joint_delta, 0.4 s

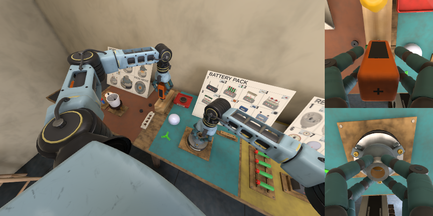R joints 78 4 -94 81 -102 83 -23, 429 68 90, 0 0 -100, 21 -98 0, 10, tips 18 -15 129, 19 11 130, -19 11 130, -19 -13 130. L joints 93 68 -96 91 -90 86 -54, 495 390 175, 1 1 -100, 22 -98 -1, 46, tips 19 31 131, 19 -31 131, -19 -30 131, -19 30 131. Torso joints 725. Base. Head 41 50. Camera 112 53 618, 48 42 -77, 66 -75 0

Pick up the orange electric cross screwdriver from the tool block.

R501499501499501501499490t500509497i501481490m501482490r501523488 L498501500501499496500478t500495500i500503499m500501500r500499500 B500500500 E499500
